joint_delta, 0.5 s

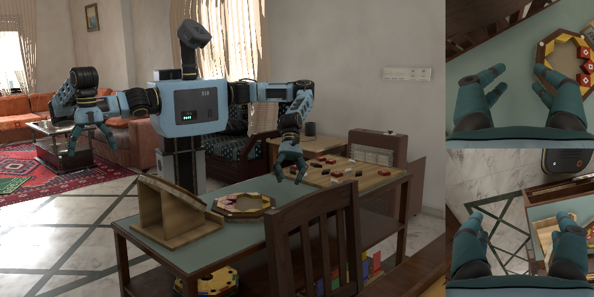R joints 129 98 -103 112 -85 116 106, 337 -464 1061, 0 0 -100, 0 100 0, 112, tips 19 -66 131, 19 66 131, -19 66 131, -19 -66 131. L joints 93 56 -107 109 -108 39 -50, 555 143 910, 49 -39 -78, -42 -89 18, 43, tips 19 30 131, 19 -30 131, -19 -30 131, -19 30 131. Torso joints 673. Base. Camera 1610 -652 1342, -87 44 -24, 46 89 -4

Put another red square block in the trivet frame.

R500499500500499500500500t500500500i500500500m500500500r500500500 L495684510478625500248501t500501500i500500500m500500500r500500499 B500500500
